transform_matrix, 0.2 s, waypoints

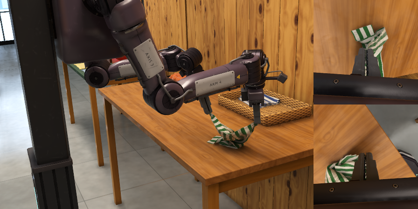R 559 -128 136, 14 5 -99, -55 -83 -12, 2. L 474 50 134, 31 -1 -95, 95 -1 31, 3. Base. Camera -193 -1099 588, 36 88 -30, 92 -39 -6
right matrix: 0.825 -0.549 0.137 0.559 -0.559 -0.827 0.052 -0.128 0.085 -0.119 -0.989 0.136; gripper: 0.002
left matrix: 0.017 0.951 0.309 0.474 1.000 -0.015 -0.008 0.050 -0.003 0.309 -0.951 0.134; gripper: 0.003
base: 0.000 0.000 0.000

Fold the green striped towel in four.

right matrix: 0.742 -0.645 0.181 0.560 -0.658 -0.753 0.015 -0.126 0.126 -0.130 -0.983 0.160; gripper: 0.003
left matrix: 0.017 0.937 0.350 0.482 1.000 -0.016 -0.007 0.062 -0.001 0.350 -0.937 0.158; gripper: 0.004
